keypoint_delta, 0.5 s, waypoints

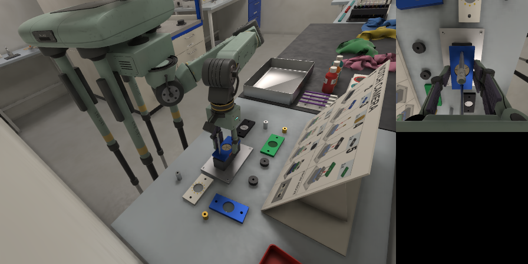R 19 457 463, 0 100 0, -79 0 61, 47. Base. Camera 532, -10 64 76, 99 16 0

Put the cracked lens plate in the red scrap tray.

R500464500493500506508500493 B500500500
